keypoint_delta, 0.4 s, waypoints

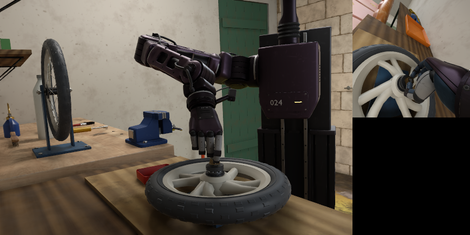R 67 169 570, 0 100 1, 4 1 -100, 5, tips 14 26 90, 15 52 91, 5 37 54, -8 33 49, -18 33 44. Base. Camera 278, -1 12 99, 100 6 0

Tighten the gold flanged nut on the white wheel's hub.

R500501501516499489485499512t502507497i501492497m500500499r500500500l500501499 B500500500
